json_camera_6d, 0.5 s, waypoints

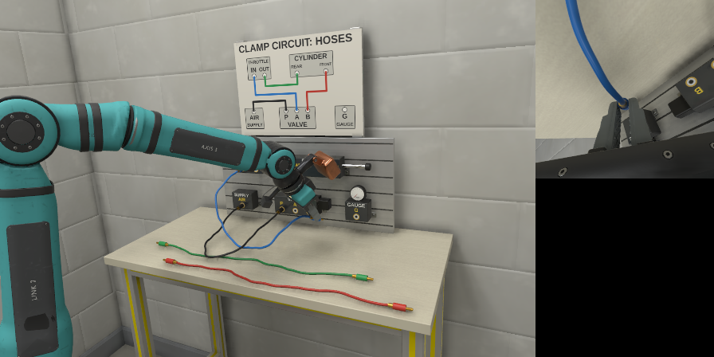R 130 102 1162, 51 66 55, -46 -34 82, 12. Camera 500, -7 -97 -25
{"arm": {"position": [0.130, 0.102, 1.162], "rotation": [-0.731, 0.669, -0.135, -0.460, -0.335, 0.823], "gripper": 0.012}}

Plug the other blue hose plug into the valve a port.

{"arm": {"position": [0.057, 0.103, 1.209], "rotation": [-0.445, 0.863, -0.240, -0.787, -0.248, 0.564], "gripper": 0.000}}
